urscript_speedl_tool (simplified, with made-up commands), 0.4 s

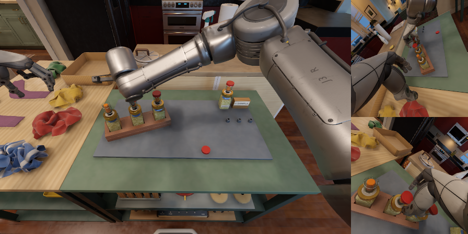R -188 394 499, -1 100 3, -19 -3 98, 36, tips 13 15 134, 16 87 136, 7 47 77, -11 43 69. L -476 294 410, 0 100 0, -85 0 -53, 67, tips 12 -9 134, 25 -93 136, 7 -93 135, -11 -43 71. Base. Head 0 46. Camera 599, 0 72 69, 100 0 0

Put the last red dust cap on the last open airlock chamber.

right: speedl(in_tool([0.000, 0.001, -0.022, 0.00, 0.00, 0.00]), a=5)
right: rq_move(163)
right: set_thumb([0.000, 0.000, 0.000])
right: set_index([0.000, 0.000, 0.000])
right: set_middle([0.000, 0.000, 0.004])
right: set_ring([0.000, 0.000, 0.002])
left: speedl(in_tool([0.000, 0.000, 0.000, 0.00, 0.00, 0.00]), a=5)
left: rq_move(88)
left: set_thumb([0.000, 0.000, 0.000])
left: set_index([0.000, 0.000, 0.000])
left: set_middle([0.000, 0.000, 0.000])
left: set_ring([0.000, 0.000, 0.000])
set_base([0.000, 0.000, 0.000])
set_head([0.00, 0.00])
